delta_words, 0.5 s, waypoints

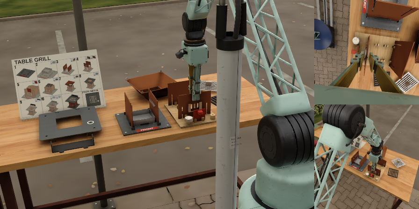R 133 736 1674, 0 100 3, -26 -3 96, 22. Camera 852, -2 42 91, 100 5 0

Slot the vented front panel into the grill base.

R up 16 tipaway 0 close 22
